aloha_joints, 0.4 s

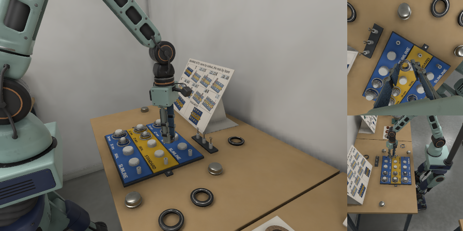R joints -8 23 -9 120 5 37 41, 442 -3 81, 1 -1 -100, -71 -70 0, 40. Torso joints 392. Base. Camera 188 -591 435, 39 83 -40, 89 -45 -6
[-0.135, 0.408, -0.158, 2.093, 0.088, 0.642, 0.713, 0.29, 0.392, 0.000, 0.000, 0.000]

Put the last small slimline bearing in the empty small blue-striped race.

[-0.329, 0.305, -0.138, 2.261, 0.067, 0.581, 0.935, 0.22, 0.392, 0.000, 0.000, 0.000]
